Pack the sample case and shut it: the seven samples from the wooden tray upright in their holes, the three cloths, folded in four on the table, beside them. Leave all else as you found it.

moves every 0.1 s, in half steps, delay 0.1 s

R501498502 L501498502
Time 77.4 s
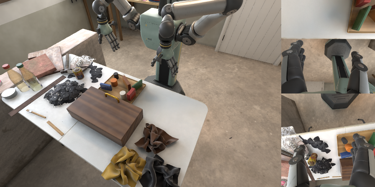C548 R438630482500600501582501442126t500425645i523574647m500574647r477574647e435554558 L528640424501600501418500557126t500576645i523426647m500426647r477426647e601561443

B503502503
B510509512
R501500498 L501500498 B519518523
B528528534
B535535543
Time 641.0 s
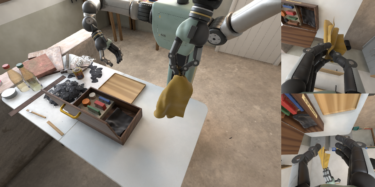C548 R460621420552567447567507574038t500471645i523528647m500527647r477528646e423580536 L527578345470591470588514455000t500512645i523499645m500494648r477502645e620528379

hold
hold
hold
hold
hold
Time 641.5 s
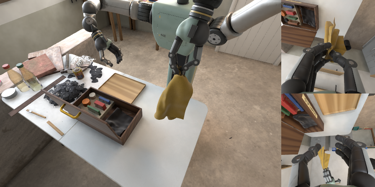C548 R460621420552567447567507574038t500471645i523528647m500527647r477528646e423580536 L527577345471591470588514455000t500512645i523499645m500494648r477502645e621528379

hold
hold
hold
hold
hold
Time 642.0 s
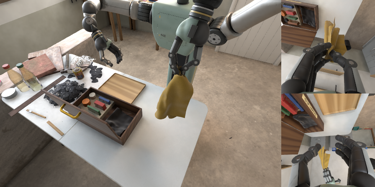C548 R459621420552567447567507574038t500471645i523528647m500527647r477528646e423580536 L527578345471591470588514455000t500512645i523499645m500494648r477502645e620528379

hold
hold
hold
hold
hold
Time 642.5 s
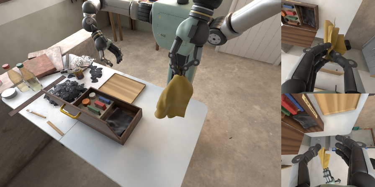C548 R459621420552567447567507574038t500471645i523528647m500527647r477528646e423580536 L527578345471591470588514455000t500512645i523499645m500494648r477502645e620528379

hold
hold
hold
hold
hold
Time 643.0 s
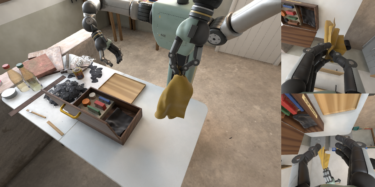C548 R459621420552567447567507574038t500471645i523528647m500527647r477528646e423580536 L527578345470591470588514455000t500512645i523499645m500494648r477502645e620528379

hold
hold
hold
hold
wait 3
R511498493496500499500m500499500 L501498502499498502500
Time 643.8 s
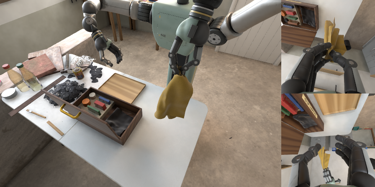C548 R459621420552567447567507574038t500471645i523528647m500527647r477528646e423580536 L527578345471591470588514455000t500512645i523499645m500494648r477502645e620528379

R522496482494500498500t500504500i500498500m500498500r500498500 L501498504501494502500
R534494471490500497500t500501500r500499500 L498498506502492501500
R541492462487502496500t500502500 L496500505502490501500
R543492461484502497500t500499500r500499500 L496500505499488502500
R545492463486502498500 L498498506499488502500
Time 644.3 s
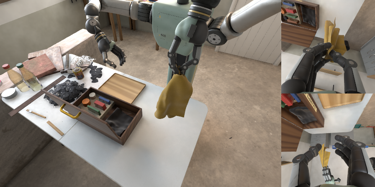C548 R466620414553562442567510573035t500473645i523526647m500526647r477527646e422581533 L527578346471591470591515460000t500512645i523499645m500494648r477502645e619527379

R544492465487502496500 L500496508501488502500
R546492466485502495500 L498498508501488502500
R541492467485502495500e495504475 L496500505501490502500
R541494469485500495500e495502474 L496500505502490501500
R541492469484500497500 L498498508502488501500
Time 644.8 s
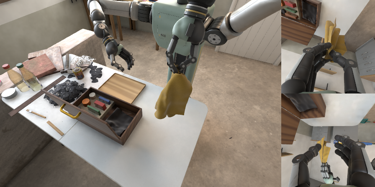C548 R477618404554552434569517570036t500472645i523526647m500525647r477526646e421582526 L525577347473590467594517471000t500512645i523499645m500494648r477502645e617526380

R540494470486502498500 L498498508501488502500
R540492472487502496500 L498498508501490502500e491490508
R541494475485502495500 L498498508501490502500e492484514
R539494476485506493500 L496498507501488502500e490484514
R537494476488510490500 L498500508499490502500e488488511
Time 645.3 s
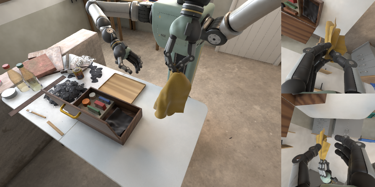C548 R488617395555541427570524567036t500472645i523526647m500525647r477526646e419584519 L524577348475591466596519481000t500512645i523499645m500494648r477502645e615524382

R539494476490516486500 L498500508500490500500e489492509
R540494479490520484500 L498498508502490501500
R539494481491522483500 L496498507501492502500
R537494482491522483500 L496498507501492502500
R539494482491522483500 L498498508501492502500
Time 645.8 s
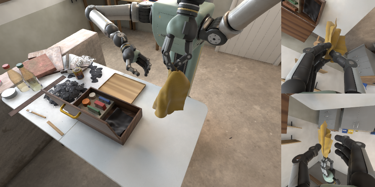C548 R498615388548527416582520553036t500472645i523526647m500525647r477526646e419590510 L523577350478591464597520490000t500512645i523499645m500494648r477502645e613521384

R538494484491522483500 L497498510502492501500
R538496486491522483500 L497500510500490500500
R538496486491522483500 L495500509499490502500
R537496488491522483500 L495498509501492502500
R536494490492520485500e525570439 L498498508502492501500
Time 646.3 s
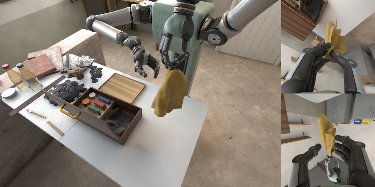C548 R508613384533513406594509534036t500472645i523526647m500525647r477526646e420602496 L521578352480591463598521499000t500512645i523499645m500494648r477502645e610520385

R528494492493516488500e528566448 L498498506500492500500
R520498496495514490500e527560460 L498498506
Re518540481 L501498504499498502500
hold
R502498501498500499500 L501498502
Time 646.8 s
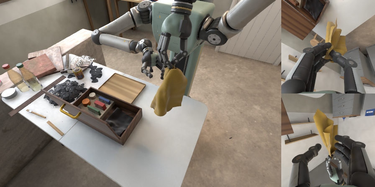C548 R514613382520506402598501520036t500472645i523526647m500525647r477526646e427617485 L521577353481591462597522504000t500511645i523499645m500494648r477502645e608520385

hold
hold
R501498502
hold
hold
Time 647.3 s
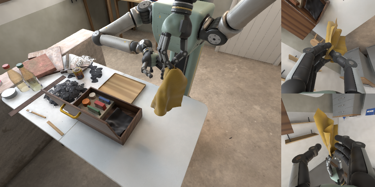C548 R514612381520505402598500520036t500472645i523526647m500525647r477526646e427618485 L521577353481591462597523504000t500511645i523499645m500494648r477502645e608520385

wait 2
R504498495
R508496486
R511494478
R513492472e505482468
R513492471
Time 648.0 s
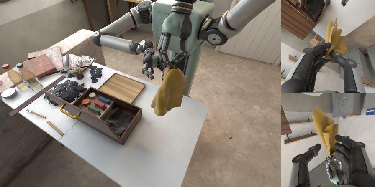C548 R516612378520505402598500521036t500472645i523526647m500525647r477526646e428618481 L521577353481591462597522504000t500511645i523499645m500494648r477502645e608520385

R513494471
R511494470
R509496469
R509498469
R509500469
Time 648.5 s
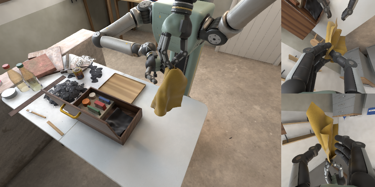C548 R519611369520505402598500520036t500472645i523526647m500525647r477526646e431615473 L521577353481591462597522504000t500511645i523499645m500494648r477502645e608520385

R506500475
R503498484
R502498494
hold
hold
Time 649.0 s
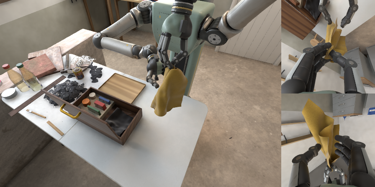C548 R520611363520505402598501520036t500472645i523526647m500525647r477526646e433615469 L521577353481591462597523504000t500511645i523499645m500494648r477502645e609520385

Rt500502500i500498500m500498500r500499500
Rt500505500i500495500m500495500r500496500
Ri500495500m500495500
Rt500505500i500495500m500495500r500496500
R501498502t500505500i500495500m500495500r500496500
Rt500505500i500495500m500495500r500496500
Rt500505500i500495500m500495500r500496500
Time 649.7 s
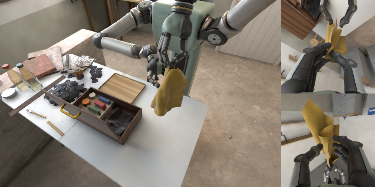C548 R520611363520505402598501520024t500478645i523520647m500519647r477521646e433615469 L521577352481591462597523504000t500511645i523499645m500494648r477502645e609520385

Rt500505500i500495500m500495500r500496500
Rt500505500i500495500m500495500r500496500
Rt500505500i500495500m500495500r500496500
Rt500505500i500495500m500495500r500496500
Rt500505500i500495500m500495500r500496500
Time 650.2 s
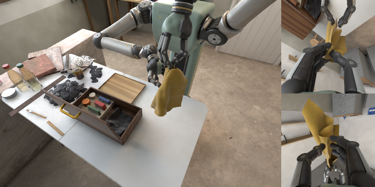C548 R520611363520505402598501520010t500484645i523513647m500512647r477516646e433615469 L521577352481591462597523504000t500511645i523499645m500494648r477502645e609520385

Rt500505500i500495500m500495500r500496500
Rt500505500i500495500m500495500r500496500
Rt500505500i500495500m500496500r500496500
Rt500505500i500494500m500494499r500495500
Rt500506499i500494500m500493499r500495500
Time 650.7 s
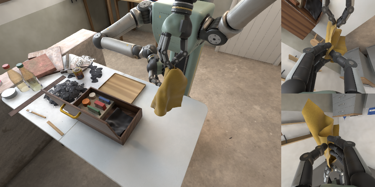C548 R520611363520505402598501520000t500489646i523506647m500507648r477510646e433615469 L521577352481591462597523504000t500511645i523499645m500494648r477502645e609520385

Rt500502499m500497499r500495500
Rr500495500
Rr500495500
Rt500504498m500495498r500500499
Rt500508497i500497499m500493498r500499499
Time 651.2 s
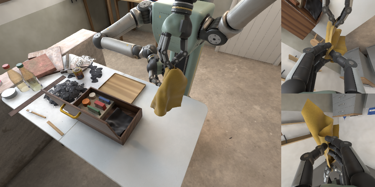C548 R520611363520505402598501520000t500489646i523500647m500507648r477503647e433615469 L521577352481591462597523504000t500511645i523499645m500494648r477502645e609520385

Rt500512495i500495497m500491496r500498498
Rt500514494i500495497m500490496r500496498
hold
hold
hold
hold
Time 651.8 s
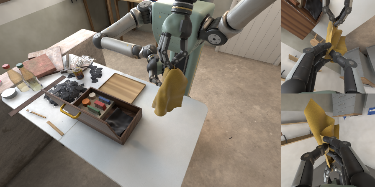C548 R520611363520505402598501520000t500491646i523495644m500508648r477501645e433615469 L521577352481591462597523504000t500511645i523499645m500494648r477502645e609520385

hold
hold
hold
hold
hold
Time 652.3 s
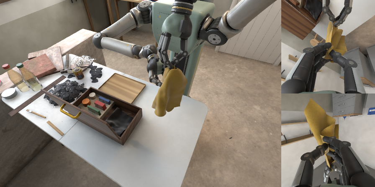C548 R520611363520505402598501520000t500491646i523495644m500508648r477501645e433615469 L521577352481591462597523504000t500511645i523499645m500494648r477502645e609520385

hold
hold
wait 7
R501498502503496505500 L502498501502498501500
R501496502505494510500 L504498495503498503500
R499494502508490515500e484452506 L505498489504498507500
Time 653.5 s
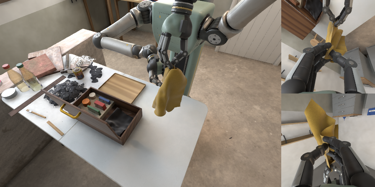C548 R520611363521506402598502522000t500491646i523495644m500508648r477501645e432614469 L521577352481591463597523505000t500511645i523499645m500494648r477502645e609520385

R499494502509488519500 L508500486505496510500
R499490502510486522500 L510500486505494510500
R499490504512486522500r500499500 L508498488503494509500
R497488503512486522500 L508498488503496511500
R497486503512486522500e495432496 L508500488505496512500
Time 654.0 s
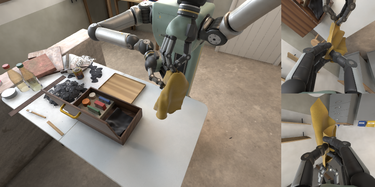C548 R520610363530518406593517533000t500491646i523495644m500509648r477500644e429599470 L522578348475590466595530510000t500511645i523500645m500494648r477502645e614523382

R499484504510486522500e499434498 L510502488505496510500
R499484504510486522500 L509502490505496510500
R496482505512486522500 L509500492505496510500
R496480505512486522500 L509500492503494509500
R496478505512486522500 L509502490503494509500
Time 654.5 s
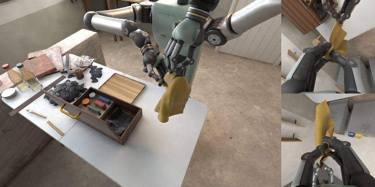C548 R519606364536534413583531547000t500492645i523495644m500509649r477500644e429583469 L524579345467589469591539515000t500511645i523500645m500494648r477502645e621529378

R498480506510486522500 L509504492505496510500e521516492
R498480506510484522500 L510504495505496510500
R498480506513486521500 L510504495505496510500
R498478508515488519500 L510506495509494513500
R498476508518492518500 L510510495514490517500
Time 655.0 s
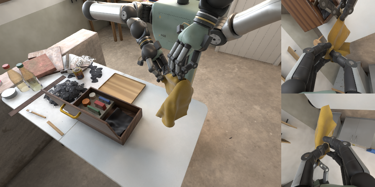C548 R518602365538551423568541561000t500492645i523495644m500509649r477499644e432569468 L527580342460587471586546521000t500511645i523500645m500494648r477502645e627534376

R497472510518494516500 L512516495515490519500
R499470510521494515500 L511522497517490520500
R498468514521494513500 L509528497517490520500e535566473
R498468514519496512500 L509532497515490519500
R496472513517496512500 L507528496512492516500
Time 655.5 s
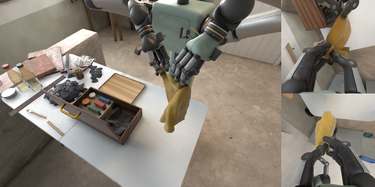C548 R517595368534569436557538572000t500492645i523495644m500509649r477499644e440555466 L529585341448583479574556536000t500511645i523500645m500494648r477502645e637548370

R498478512512498508500 L504516499509494511500
R500488508505500504500 L501506502506496506500
hold
hold
hold
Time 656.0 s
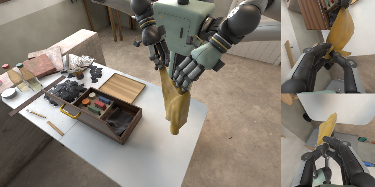C548 R516591369531576443554535576000t500492645i523495644m500510649r477499644e445548465 L530590340441579482567560544000t500511645i523500645m500494648r477502645e642556368

R499498502
hold
L501498504
hold
L499498504
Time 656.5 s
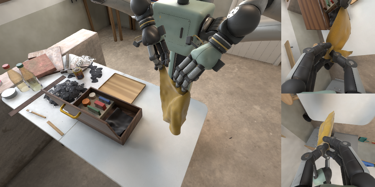C548 R516591369531576443554535576000t500492645i523495644m500510649r477499644e445548465 L531590340441579482567560544000t500511645i523500645m500494648r477502645e642556368

hold
hold
hold
hold
R499490504505498504500 L501500504501500502500
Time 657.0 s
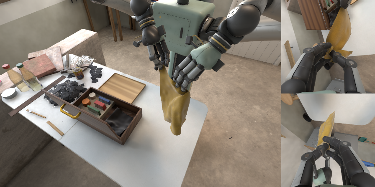C548 R516591369531576443554535576000t500492645i523495644m500510649r477499644e445548465 L530590340441579482567560544000t500511645i523500645m500494648r477502645e642556368

R496482505510496507500 L501504504503498505500t500495497i500495500m500503497r500496500
R496476505517496512500 L505508504506496506500t500507500i500484502m500491499r500485502
R496472507521496515500 L508510502510496509500t500515501i500479502m500484499r500473502
R496470507523494515500e565444484 L508512502511496512500t500518501m500481499r500477501
R496474507521494515500e569444492 L510514503511496512500i500485501r500484500e518544495
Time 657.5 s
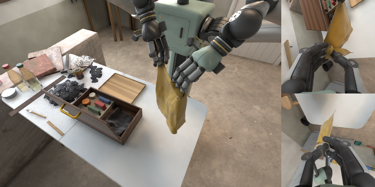C548 R515586370526585453549530582000t500493645i523495644m500510649r477499644e453541462 L531592340438577485563561549011t500516644i523488646m500487647r477490647e645561368

R494476506512496510500e550458501 L515516505513494512500t500507500m500493500r500492500
R492478506e523476507 L522518504517494513500
R489480507500500500500e510486507 L526520504519494514500i500498500
R490482505 L532522505517492513500
R491486503 L534524506516492515500
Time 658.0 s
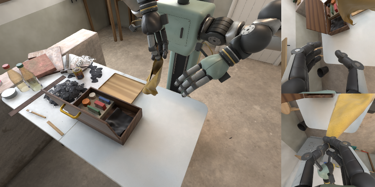C548 R513581371521590463545525586000t500493645i523495644m500510649r477499644e463531463 L536597340429570491553560560037t500528645i523473647m500474647r477474647e652574369

R495488503 L533524508518492516500
R497492503 L526524510518494516500
R497496503 L517520512518496516500
L513522512520496517500
L511522512522498517500
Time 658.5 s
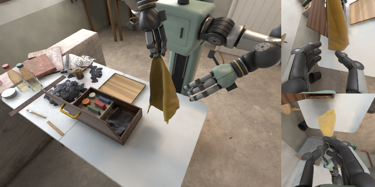C548 R512578371521590463545525586000t500493645i523495644m500510649r477499644e463530464 L543603342420560497539556573037t500528645i523473647m500474647r477474647e661592376

L511522512522498517500
L511522512521498519500
L511522512519498518500
L511522512520498517500
L509522513522498517500e509548532
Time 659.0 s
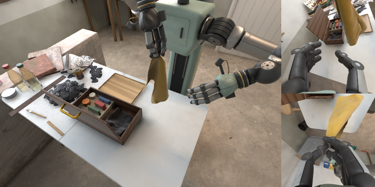C548 R512578371521590463545525586000t500493645i523495644m500510649r477499644e463530464 L546610345411545506528546584037t500528645i523473647m500474647r477474647e666606384

L509522511521496519500e507552533
L509522511519496518500e506548535
L509524511521498519500e504544535
L509522513521498519500e502542534
L507522511522498517500e502542536
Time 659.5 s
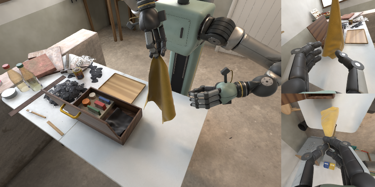C548 R512578371521590463545525586000t500493645i523495644m500510649r477499644e463530464 L548616348404527510519532593037t500528645i523473647m500474647r477474647e668619394

L507520511520498517500
L505520510519498518500
L505522510521498519500
L506522508521496519500
L506522508521496519500
